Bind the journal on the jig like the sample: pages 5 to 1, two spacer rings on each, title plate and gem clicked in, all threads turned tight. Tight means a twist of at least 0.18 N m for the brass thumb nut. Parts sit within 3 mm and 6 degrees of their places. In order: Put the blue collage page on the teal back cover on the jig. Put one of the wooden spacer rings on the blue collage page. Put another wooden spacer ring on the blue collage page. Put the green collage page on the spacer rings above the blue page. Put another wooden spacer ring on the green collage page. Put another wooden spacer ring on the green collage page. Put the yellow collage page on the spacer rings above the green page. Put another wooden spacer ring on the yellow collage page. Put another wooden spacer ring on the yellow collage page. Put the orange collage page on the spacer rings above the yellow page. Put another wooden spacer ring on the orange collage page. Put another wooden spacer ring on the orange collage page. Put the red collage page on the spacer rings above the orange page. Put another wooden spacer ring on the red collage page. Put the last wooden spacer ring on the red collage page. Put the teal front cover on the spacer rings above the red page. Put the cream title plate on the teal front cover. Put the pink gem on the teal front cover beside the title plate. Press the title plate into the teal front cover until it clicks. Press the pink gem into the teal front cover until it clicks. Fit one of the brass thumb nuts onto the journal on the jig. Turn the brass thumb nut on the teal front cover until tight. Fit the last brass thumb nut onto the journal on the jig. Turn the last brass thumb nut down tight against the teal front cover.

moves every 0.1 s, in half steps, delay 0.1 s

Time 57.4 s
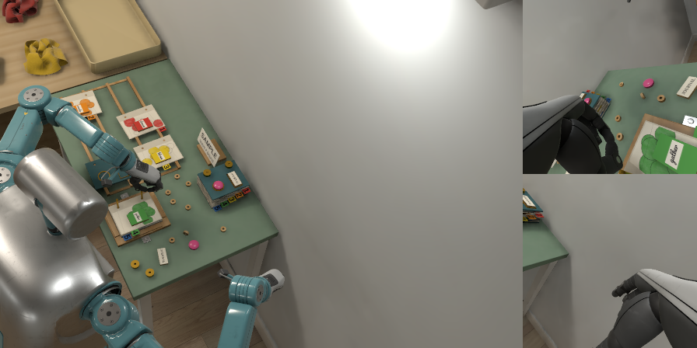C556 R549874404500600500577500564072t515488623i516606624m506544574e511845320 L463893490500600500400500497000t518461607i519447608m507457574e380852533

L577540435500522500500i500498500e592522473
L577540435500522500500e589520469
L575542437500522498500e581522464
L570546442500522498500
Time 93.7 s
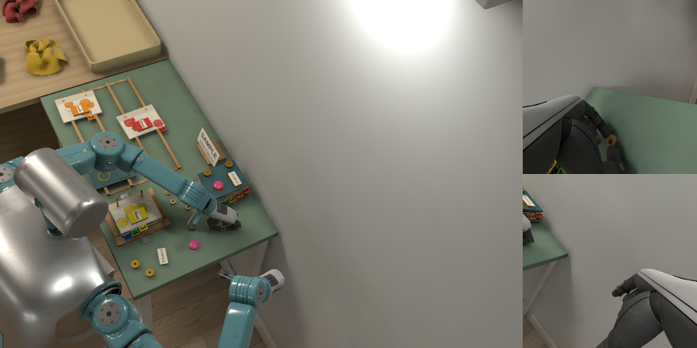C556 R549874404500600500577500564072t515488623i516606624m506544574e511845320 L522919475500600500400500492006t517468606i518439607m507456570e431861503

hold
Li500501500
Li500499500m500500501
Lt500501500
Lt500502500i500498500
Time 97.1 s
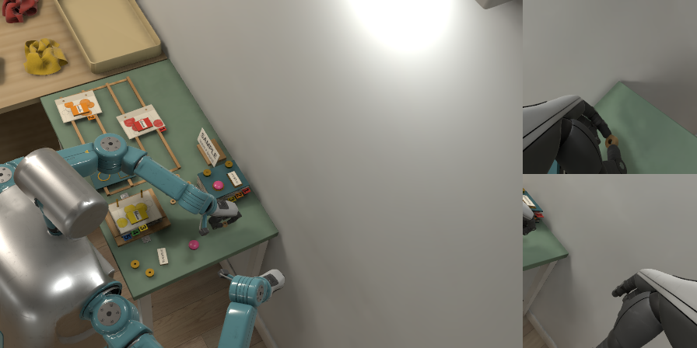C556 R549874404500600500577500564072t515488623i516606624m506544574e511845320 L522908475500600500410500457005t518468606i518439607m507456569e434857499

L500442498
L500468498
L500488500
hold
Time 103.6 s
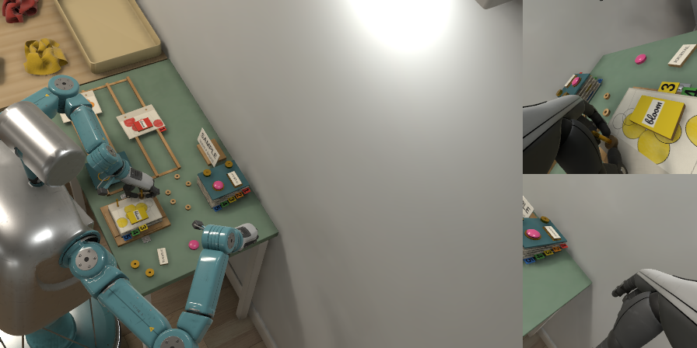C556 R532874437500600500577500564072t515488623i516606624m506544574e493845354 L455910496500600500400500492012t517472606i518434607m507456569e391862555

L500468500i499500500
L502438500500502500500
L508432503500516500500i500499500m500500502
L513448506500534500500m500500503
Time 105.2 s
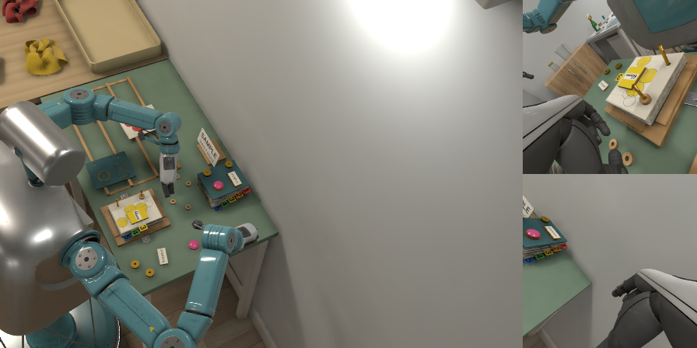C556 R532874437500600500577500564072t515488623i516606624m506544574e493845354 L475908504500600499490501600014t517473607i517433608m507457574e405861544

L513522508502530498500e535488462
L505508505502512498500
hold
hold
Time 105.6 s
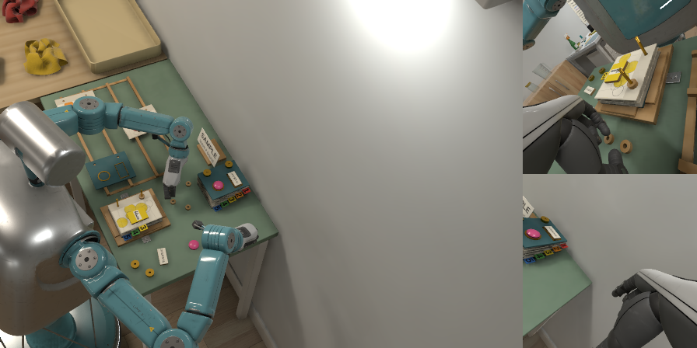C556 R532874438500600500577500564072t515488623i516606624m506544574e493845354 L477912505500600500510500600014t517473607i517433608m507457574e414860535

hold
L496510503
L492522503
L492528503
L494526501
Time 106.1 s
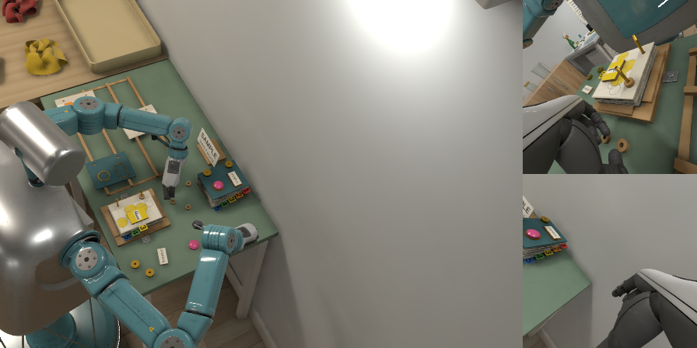C556 R532874437500600500577500564072t515488623i516606624m506544574e493845354 L476914506500600500510500600014t517473607i517433608m507457574e413861536

L498522500
L500518500
L500512500
hold
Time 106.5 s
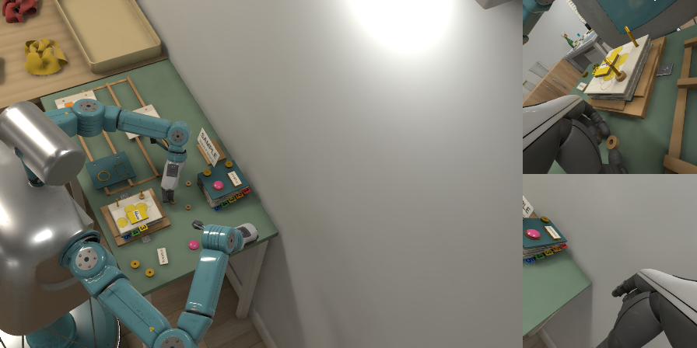C556 R532874437500600500577500564072t515488623i516606624m506544574e493845354 L476919506500600500509500600014t517473607i517433608m507457574e413864535

hold
Lt501495500i501505501
hold
Li500505500
Lt500498500i500505500
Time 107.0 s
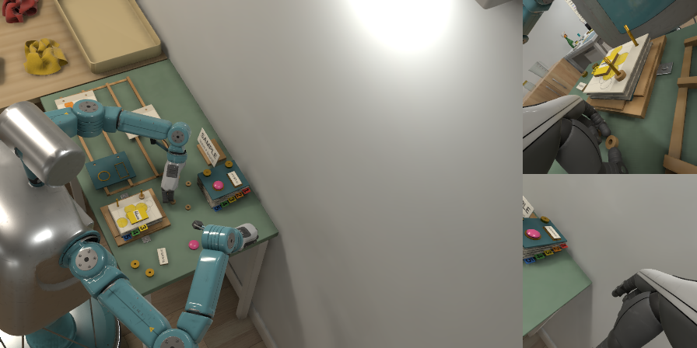C556 R532874437500600500577500564072t515488623i516606624m506544574e493845354 L476919506500600500509500600008t518470607i518437608m507457574e413864535

Lt500502500i500501500
Lt499501499i500501499m500500498
L500502502m500500497
L500500502t500498499i500502500m500500497
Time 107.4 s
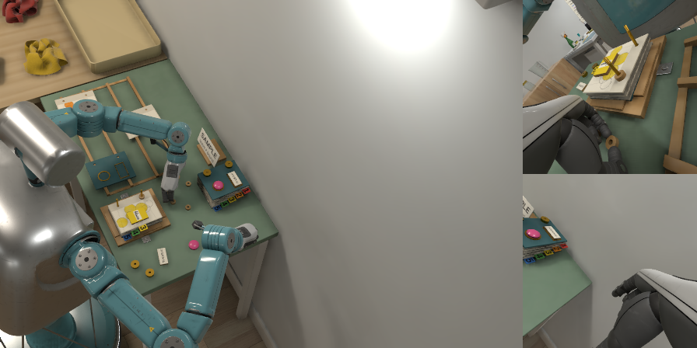C556 R532874437500600500577500564072t515488623i516606624m506544574e493845354 L476919506500600500510500600008t518470606i518439607m507456574e412864535

L500498502m500500497
hold
hold
Li500502499
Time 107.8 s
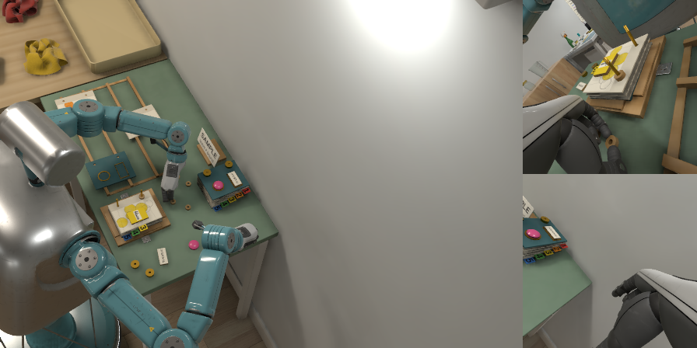C556 R532874437500600500577500564072t515488623i516606624m506544574e493845354 L476919506500600500509500600006t518469606i518439608m507456570e412864536

hold
L500498500
L500488500
L500474498
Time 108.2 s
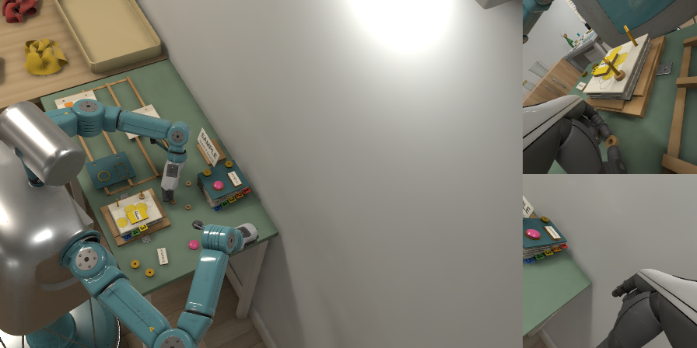C556 R532874437500600500577500564072t515488623i516606624m506544574e493845354 L476919506500600500509500600006t518469606i518439608m507456570e412864536

L495452495500498500500
L485432492500496500500e484466530
L464422481500490500500e463464552
L440424466500484500500
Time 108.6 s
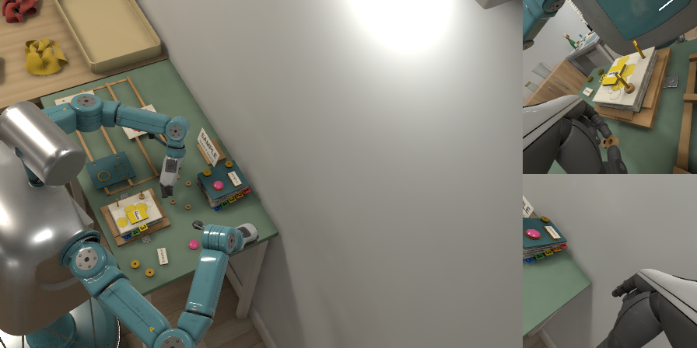C556 R532874437500600500577500564072t515488623i516606624m506544574e493845354 L474910505500600501508499600006t518469606i518439608m507456570e411860539

L421436456498478500500
L413446453498476500500
L410456450498476502500e435480548
L408464448498476502500
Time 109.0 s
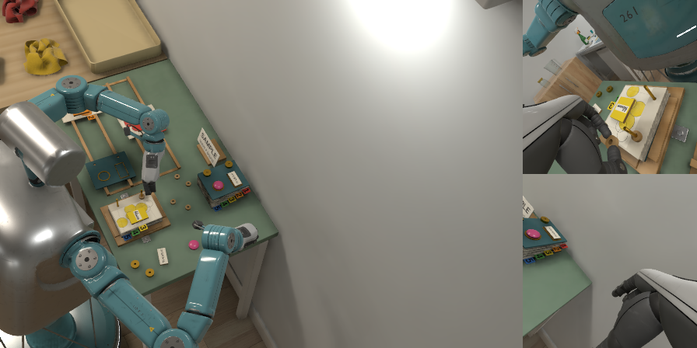C556 R532874438500600501577500564072t515488623i516606624m506544574e493845354 L459896497501600501494499600006t518469606i518439608m507456570e398855552

L412480450498476502500
L423494458498478502500
L451508472498486502500
L479518487
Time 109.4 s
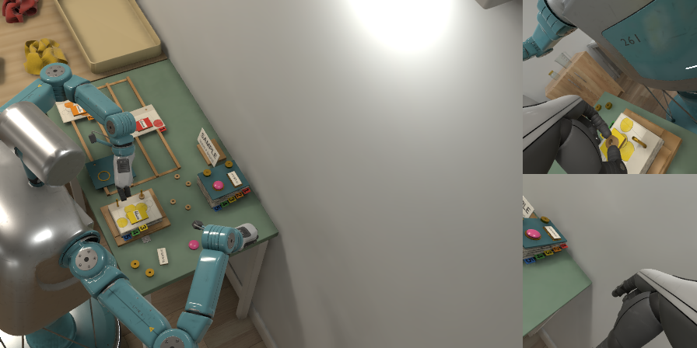C556 R532874437500600500577500564072t515488623i516606624m506544574e493845354 L441891487500600501477499597006t518469606i518439608m507456570e387852559

L495516495
L500506500500500500500
L500500500
hold
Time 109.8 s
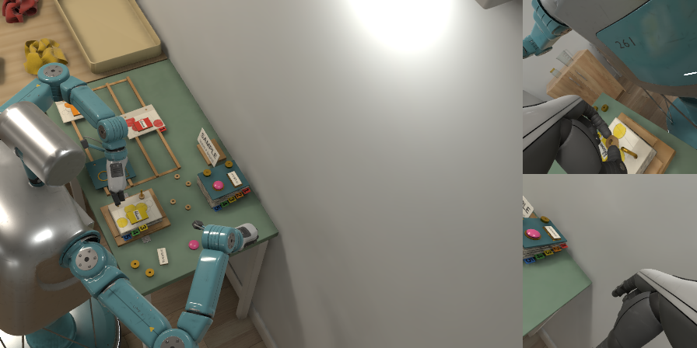C556 R532874437500600500577500564072t515488623i516606624m506544574e493845354 L439893485500600500474500597006t518469606i518439608m507456570e386853560

hold
L502508500
L502516500
L500522500e500504500
L500520500
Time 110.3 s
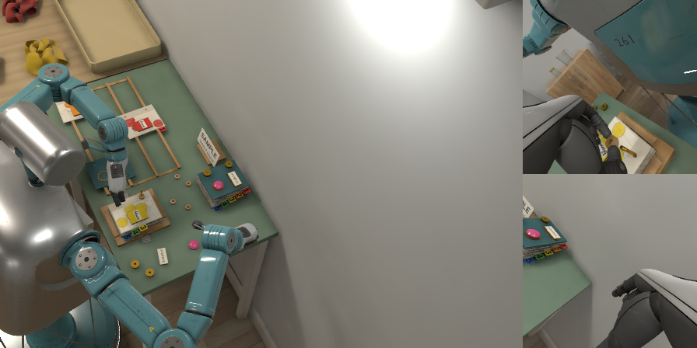C556 R532874437500600500577500564072t515488623i516606624m506544574e493845354 L439895485500600500474500597006t518469606i518439608m507456570e386854560

L500516500
L500512500
L500512500
L500510500
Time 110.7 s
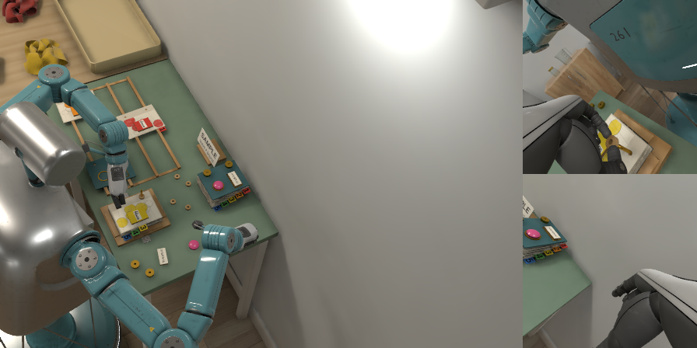C556 R532874438500600500577500564072t515488623i516606624m506544574e493845354 L439898485500600500474500597006t518469606i518439608m507456570e385855560

L500506500
hold
hold
L500516500
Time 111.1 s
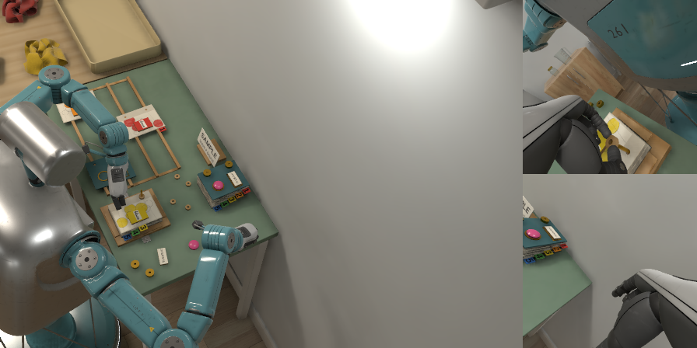C556 R532874437500600500577500564072t515488623i516606624m506544574e493845354 L439900485500600500474500597006t518469606i518439608m507456570e385856560

L500532500
L500538500
L500536500
L500528500
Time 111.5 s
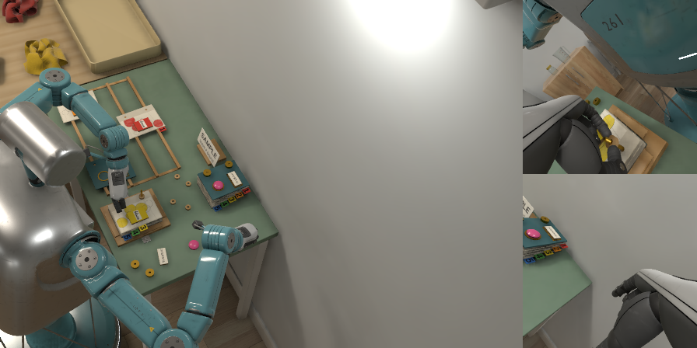C556 R532874438500600500577500564072t515488623i516606624m506544574e493845354 L439905485500600500474500597006t518469606i518439608m507456570e385859559

L500518500
L500508500i500501500
L500504500t500501500i500499500
Lt500502500i500498500
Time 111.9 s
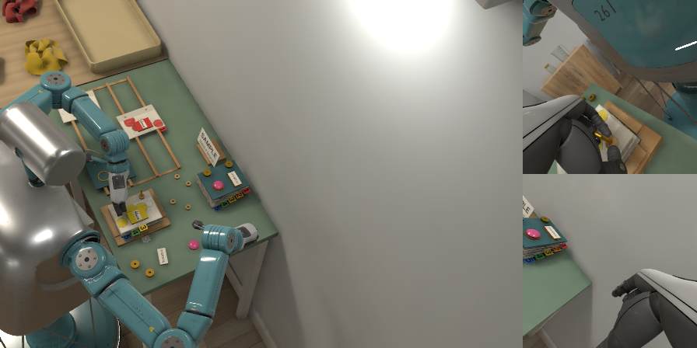C556 R532874437500600500577500564072t515488623i516606624m506544574e493845354 L439909485500600500474500597006t518469606i518439608m507456570e384861559

Lt500503500i500498500
Lt500503500i500497500
Li500497500
hold
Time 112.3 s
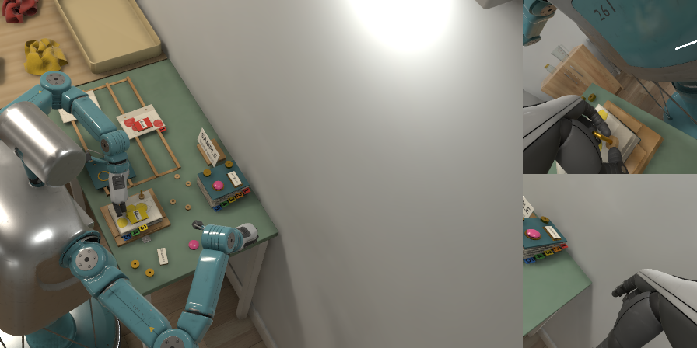C556 R532874437500600500577500564072t515488623i516606624m506544574e493845354 L439909485500600500474500597010t518472606i518437608m507456570e384862559

hold
hold
L500470500
L500442500t499502500i499496500m500500501
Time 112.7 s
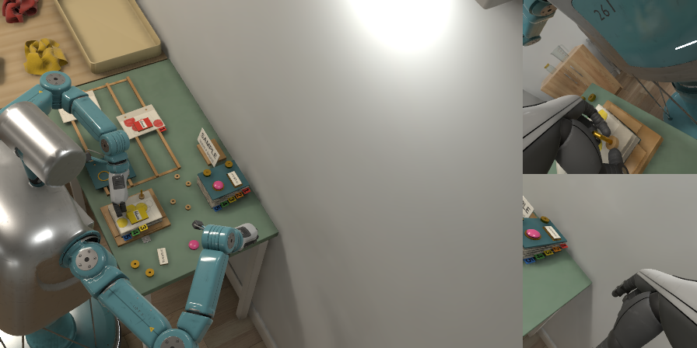C556 R532874437500600500577500564072t515488623i516606624m506544574e493845354 L439909485500600500474500597012t518473606i518435608m507456570e384862559

L498438504t499508501i499491500m500500502
L494454513t498513503i498486502m500500503
L483472542500498500500m500500503e462478517
L469486569500496500500
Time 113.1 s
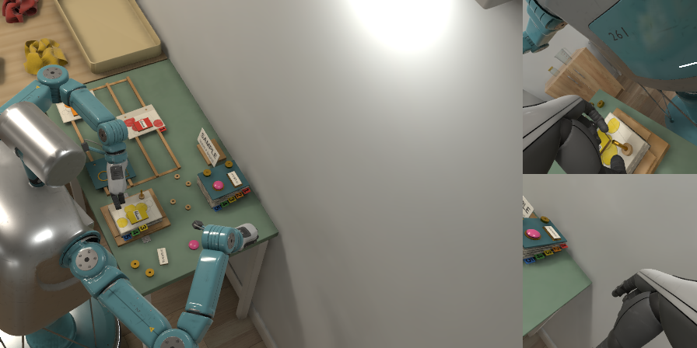C556 R532874437500600500577500564072t515488623i516606624m506544574e493845354 L438898487500600500474500597028t516483608i516423609m507457572e384856560

L459496587500494500500
L456502595500494502500m499500501
L455504599500494500500
L455506601500494500500m500500501
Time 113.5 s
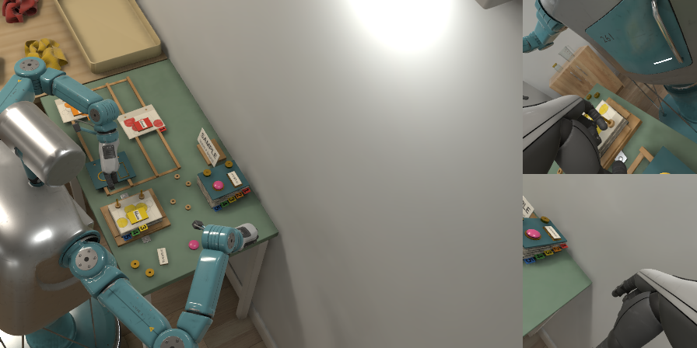C556 R532874438500600500577500564072t515488623i516606624m506544574e493845354 L430897506500600500470500595033t516486609i516420610m506457574e367855565

L455506601e417492504
L455508599502496502500e423490500
L457508599502494502500e426492497
L455510599502494500500e437496492
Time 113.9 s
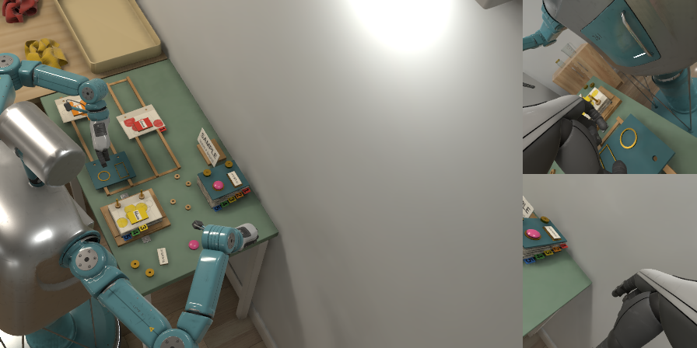C556 R532874437500600501577500564072t515488623i516606624m506544574e493845354 L420898527500600500467500594033t516486609i516420610m506457574e348854567

L455510601500494500500e443494491
L455512599500494502500
L455514599502494502500
L455514599502494500500
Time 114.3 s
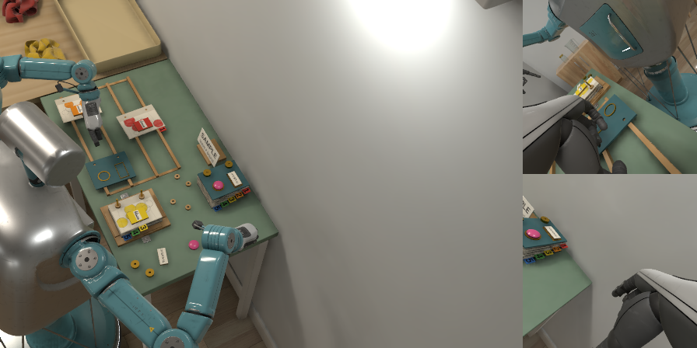C556 R532874437500600501577500564072t515488623i516606624m506544574e493845354 L411900548500600499463501593033t516486609i516420610m506457574e336853565

L455514599502494500500
L455514599502494500500
L457518597502494502500
L458520593500494502500e506498501
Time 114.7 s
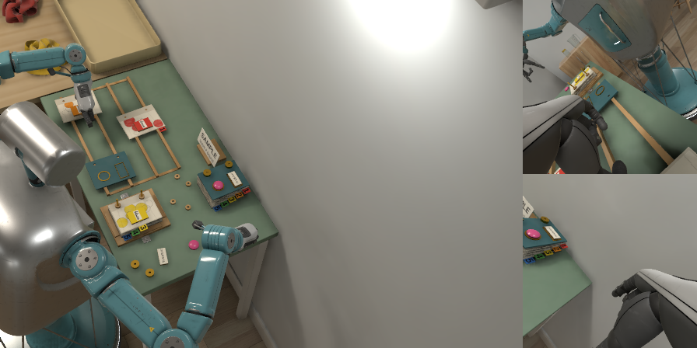C556 R532874437500600501577500564072t515488623i516606624m506544574e493845354 L401903569501600500459500591033t516486609i516420610m506457574e331854563

L466522578
L474520559502496500500
L488516531
L497506512
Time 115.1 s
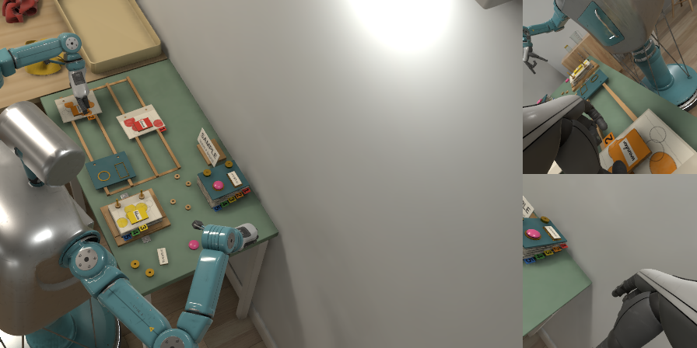C556 R532874438500600500577500564072t515488623i516606624m506544574e493845354 L394908584500600499455501590033t516486609i516420610m506457574e333854564

hold
hold
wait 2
L496512498
L493522495
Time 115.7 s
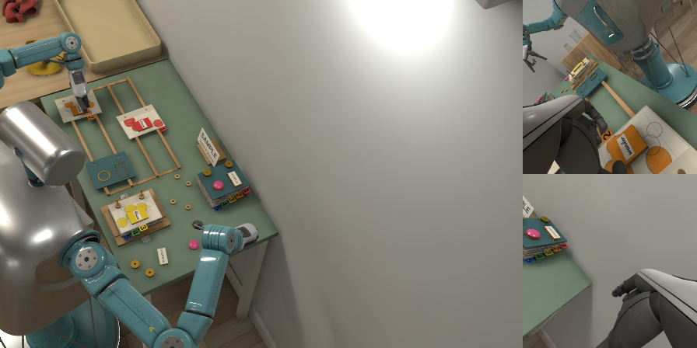C556 R532874437500600500577500564072t515488623i516606624m506544574e493845354 L394908584500600500455500590033t516486609i516420610m506457574e333854564

L493528495
L494526497
L498524500
L500520500
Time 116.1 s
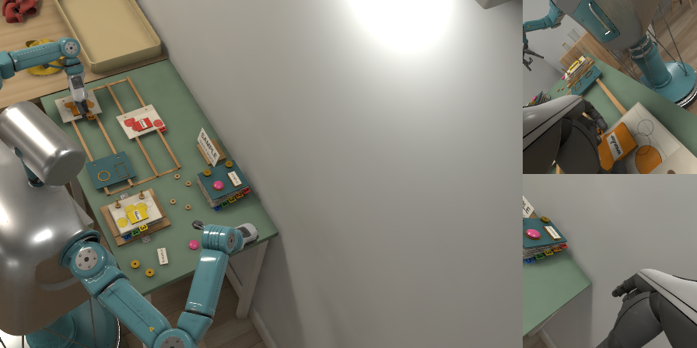C556 R532874437500600500577500564072t515488623i516606624m506544574e493845354 L393914584500600500455500590033t516486609i516420610m506457574e332856563

L500510500
L500508500
Lt501495498i501505498
hold
Li500505499
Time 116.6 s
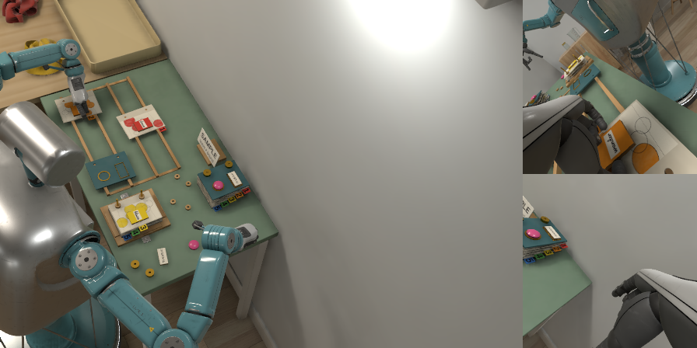C556 R532874437500600500577500564072t515488623i516606624m506544574e493845354 L393915584500600500455500589032t516485608i516421609m506457574e332857563

Lt500495499i500505500
Lt500495500
Lt500501500i501505500
Lt500499500i500502500
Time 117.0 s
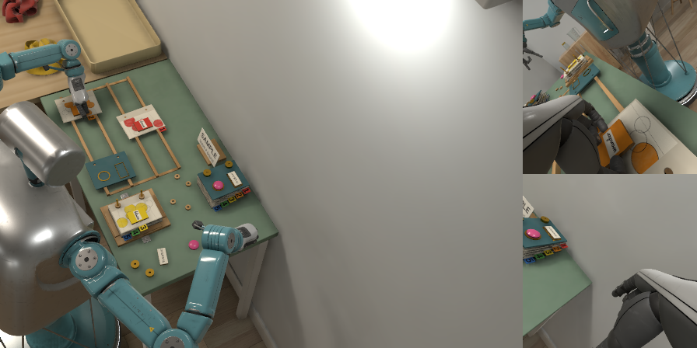C556 R532874437500600500577500564072t515488623i516606624m506544574e493845354 L393915584500600500455500589024t516481607i517427607m506457574e332857563

Lt501494498i501505498m500500497
Lt501489497i501509497
Lt501488497i502510496m500500497
Li502511497m500500497
Lm500500497
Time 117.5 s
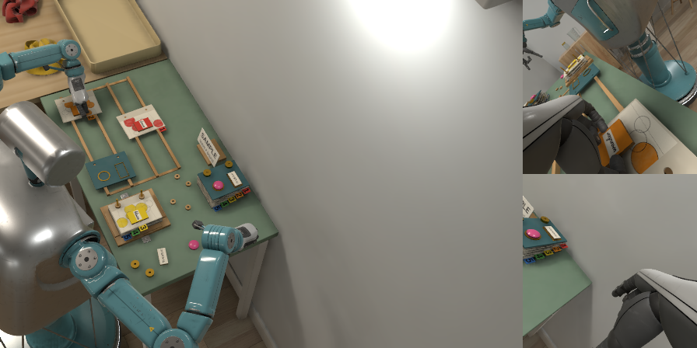C556 R532874437500600500577500564072t515488623i516606624m506544574e493845354 L393916584500600500455500590023t516480606i517428607m506457572e332857563

Lm500500497
Lm500500497
hold
L498500500m500500497
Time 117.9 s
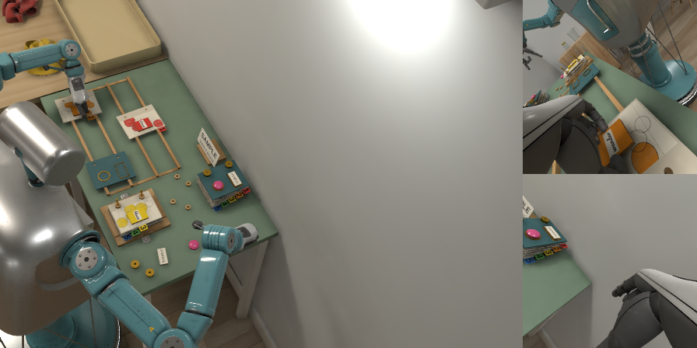C556 R532874437500600500577500564072t515488623i516606624m506544574e493845354 L393915584500600500455500589023t517480607i517428607m506456567e332857563

L498490500
L501480496m500500497
L512472481
L523470463
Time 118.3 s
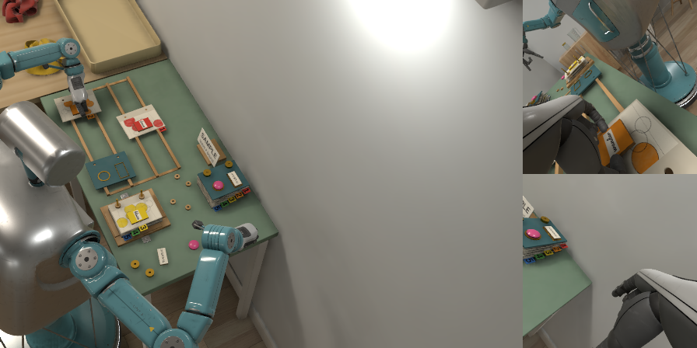C556 R532874438500600500577500564072t515488623i516606624m506544574e493845354 L393913583500600500455500590023t517480607i517428607m506456564e332856563

L538470436m500499499
L549472416e494490499
L554476406e504490502
L557478404498498500500
